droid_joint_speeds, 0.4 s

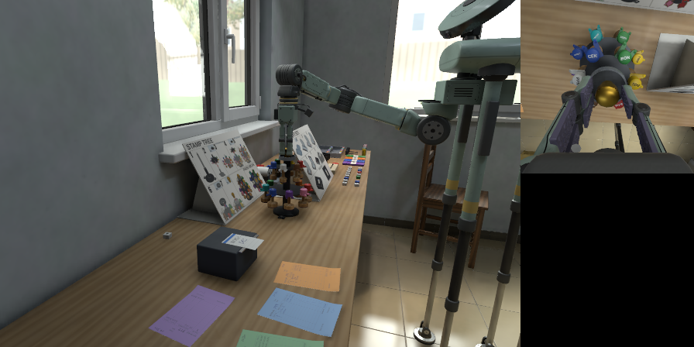R joints 12 105 -79 80 -77 103 -112, 718 282 238, 0 0 -100, 6 -100 0, 39. Torso joints 617. Base. Camera 437 1355 436, 32 -91 -25, -94 -34 0

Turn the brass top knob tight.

[-0.01, -0.07, 0.09, 0.00, -0.09, 0.07, -1.77, 0.68, -0.001, 0.000, 0.000, 0.000]
